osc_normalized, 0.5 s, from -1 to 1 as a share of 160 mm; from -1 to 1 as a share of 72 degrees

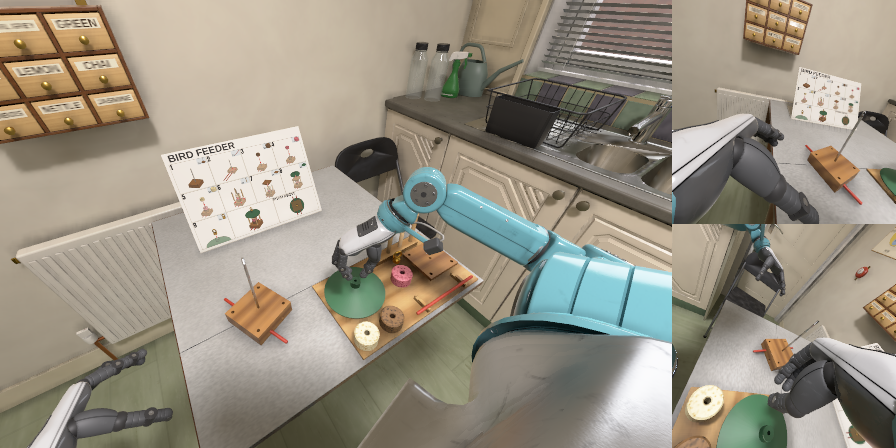R 361 -348 920, 1 1 -100, 68 74 2, 14, tips 15 32 125, 21 62 125, 4 61 125. L 453 33 895, 0 -82 -57, -100 0 0, 96, tips 15 12 123, 21 -106 124, 4 -106 125. Base. Head -45 41. Camera 130 -60 1368, 54 -54 -65, -70 -71 0

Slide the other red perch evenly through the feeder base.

[-0.283, -0.383, -0.133, -0.003, 0.002, -0.280, 0.70, 0.000, 0.000, 0.000, 0.000, 0.000, 0.000, 0.000, 0.000, 0.000, 0.000, 0.000, 0.000, 0.000, 0.000, 0.000, -1.00, 0.000, 0.000, 0.000, 0.000, 0.000, 0.000, 0.000, 0.000, 0.000, 0.000, 0.000, 0.000, 0.000, 0.000]
